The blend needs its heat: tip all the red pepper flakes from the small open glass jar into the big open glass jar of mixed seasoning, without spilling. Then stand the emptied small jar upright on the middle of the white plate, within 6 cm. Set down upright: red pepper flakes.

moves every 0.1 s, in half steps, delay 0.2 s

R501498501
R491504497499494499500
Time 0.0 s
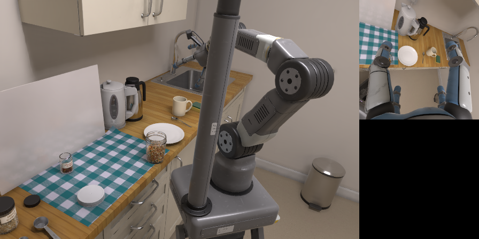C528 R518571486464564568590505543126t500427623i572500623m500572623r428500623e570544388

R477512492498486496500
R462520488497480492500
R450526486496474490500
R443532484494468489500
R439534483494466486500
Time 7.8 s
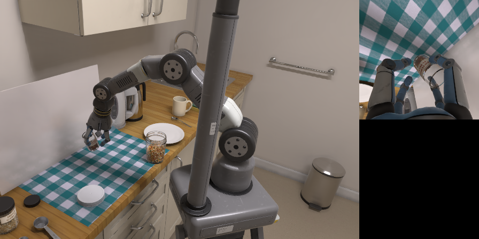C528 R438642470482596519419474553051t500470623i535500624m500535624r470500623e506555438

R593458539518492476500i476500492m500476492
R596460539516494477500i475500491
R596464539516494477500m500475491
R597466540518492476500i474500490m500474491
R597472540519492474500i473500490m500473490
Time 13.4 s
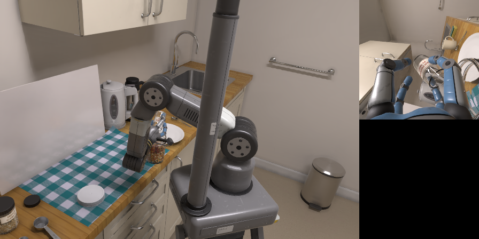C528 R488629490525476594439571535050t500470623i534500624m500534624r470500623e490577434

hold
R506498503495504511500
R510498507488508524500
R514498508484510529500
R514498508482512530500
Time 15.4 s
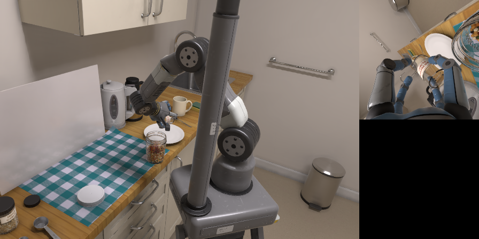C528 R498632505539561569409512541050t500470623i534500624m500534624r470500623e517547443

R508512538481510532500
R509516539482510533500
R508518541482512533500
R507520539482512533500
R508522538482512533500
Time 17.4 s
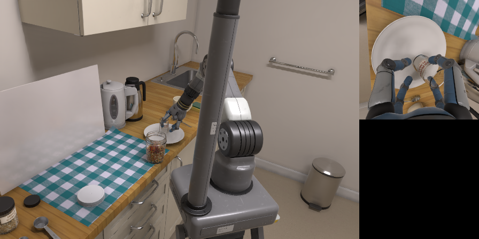C528 R500663536456589511456468584050t500470623i534500624m500534624r470500623e538569479

hold
hold
hold
R501502499t500487500i473500487m500473487r487500500
Rt500483500i478500490m500478490r483500500
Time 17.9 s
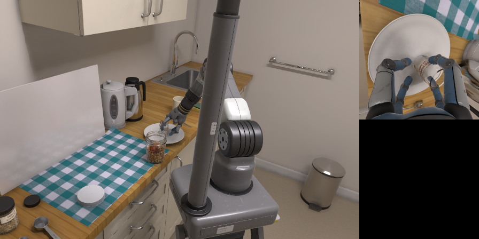C528 R500666536455589511456468584050t500470623i534500624m500534624r470500623e538570480

R500502497i480500491m500480491
R501502499i482500493m500482493
Ri484500494m500484494
Ri486500495m500486495
Ri488500496m500488496
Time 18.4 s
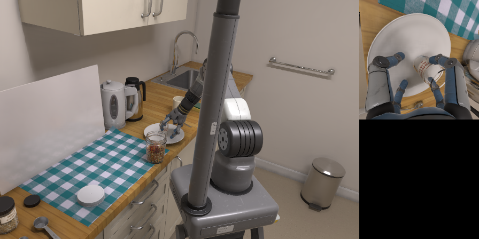C528 R500666536455589511456468584068t500453623i535500621m500535621r454500623e538571480

Ri490500498m500490498
Ri492500499m500492499
R503496497i494500499m500494499
R507478496i496500500m500496500
R514456494i498500500m500498500
R524434492i499500501m500500501
R530418492i501500501m500502501
R532408492i503500501m500503501
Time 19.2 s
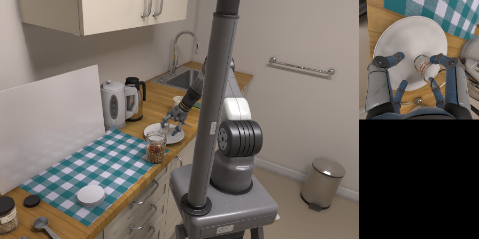C528 R502659535456589511456468584070t500453623i537500622m500537622r453500623e540565477

R532406489i504500500m500504500
R531410491i506500500m500506500
R530418492i507500500m500507500
R522434494
R517452494
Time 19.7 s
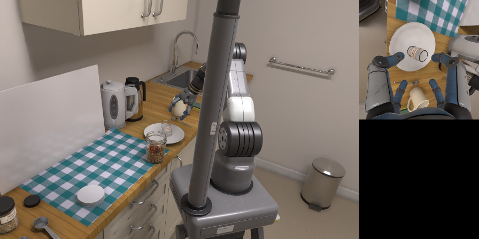C528 R510635534456589511456468584076t500453623i543500623m500543623r453500623e545552468

R508474497
R504490498i501500500
hold
hold
hold
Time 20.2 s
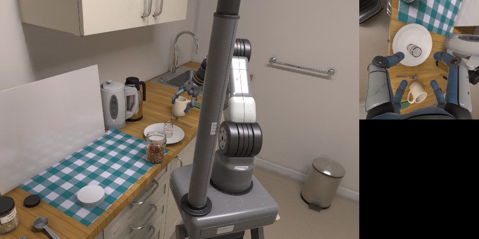C528 R512629533456589511456468584079t500453623i546500623m500546623r453500623e547550465

hold
hold
hold
hold
hold
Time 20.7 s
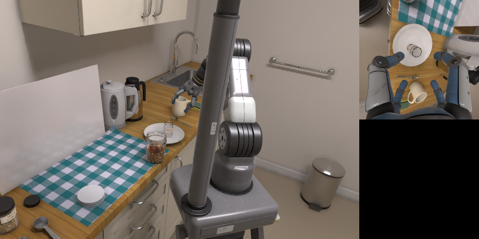C528 R512629533456589511456468584079t500453623i546500623m500546623r453500623e547550465

hold
hold
hold
hold
hold
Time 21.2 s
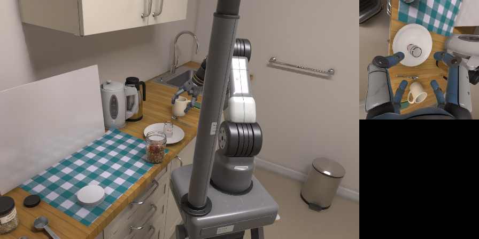C528 R512629533456589511456468584079t500453623i546500623m500546623r453500623e547550465

done
